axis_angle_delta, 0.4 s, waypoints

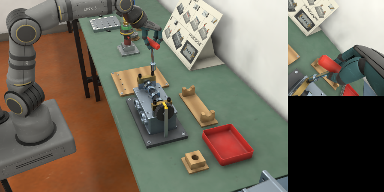R 538 -41 264, 1 0 -100, 99 -10 1, 4, tips 13 28 104, 20 45 106, 5 44 104. Base. Camera 54 -957 784, 35 73 -59, 89 -46 -4

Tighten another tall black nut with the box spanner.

position: -0.4 0.0 -0.2; rotation: -0.08 -0.05 1.00 0.5; gripper: 0.0; thumb: 0.2 0.7 -0.2; index: -0.1 -0.5 -0.1; middle: 0.0 0.0 0.0
